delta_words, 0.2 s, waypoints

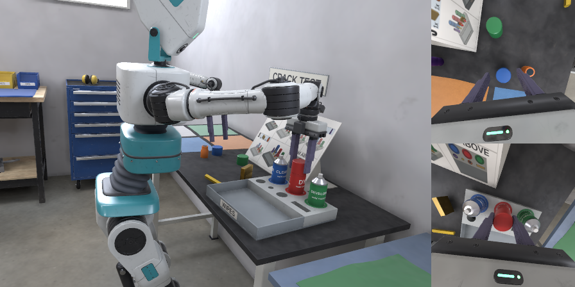R 314 358 1030, 1 100 0, 60 0 -80, 51. L 47 405 1495, 16 97 -18, -74 0 -67, 77. Base. Camera 489, 2 28 96, 100 -8 0

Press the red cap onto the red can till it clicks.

R left 1 down 13 near 1 tipaway 0 close 5 L right 1 tipaway 0 B500500500
